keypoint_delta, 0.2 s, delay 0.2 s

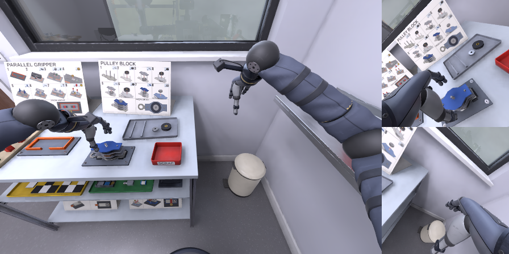R 172 289 470, 0 100 0, 11 0 99, 96, tips 15 -12 123, 21 106 124, 4 106 125, -13 107 122, -28 104 102. L -343 383 361, 0 100 0, 1 0 -100, 76, tips 15 -1 124, 23 -92 126, 6 -92 125, -10 -40 66, -21 -39 60. Base. Camera 492, 0 66 75, 100 0 0

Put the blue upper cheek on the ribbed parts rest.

R500500500 L501536500499499514499500487t500493500i500507500m500509500r500500500l500500500
